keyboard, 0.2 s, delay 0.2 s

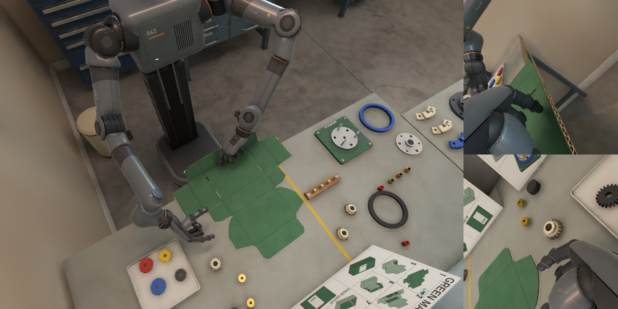R -74 942 223, 89 22 40, 17 66 -73, 58, tips 17 -4 124, 28 97 125, 6 44 75, -13 40 66. L 20 1003 519, 13 97 -21, 79 3 61, 68, tips 17 11 122, 29 -103 124, 6 -44 75, -13 -40 67. Base. Camera 1892, 1 88 47, 100 -2 0

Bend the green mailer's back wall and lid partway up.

R> d9 f6 l1 x1 L> d2 f7 w4 x1
